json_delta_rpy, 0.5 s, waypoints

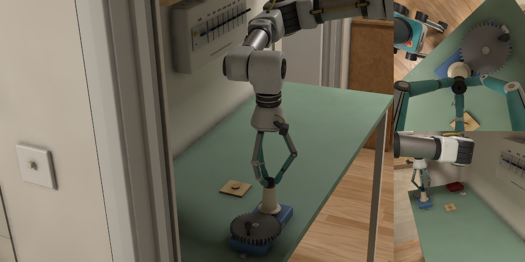R 449 1 125, 0 0 -100, 98 -18 0, 20, tips 0 -16 199, 14 8 199, -14 9 199. Base. Camera 562 1262 844, 4 -91 -42, -100 -2 -6

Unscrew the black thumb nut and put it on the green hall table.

{"arm": {"rotation": {"roll": -0.3, "pitch": -0.1, "yaw": 61.8}, "grip": 0.03, "thumb": {"thumb_x": 0.0, "thumb_y": 12.1, "thumb_z": -4.0}, "index": {"index_x": -13.9, "index_y": -9.5, "index_z": -5.5}, "middle": {"middle_x": 14.1, "middle_y": -8.6, "middle_z": -5.5}}, "base": {"forward": 0.2, "left": 0.0, "turn_left": 0.0}}
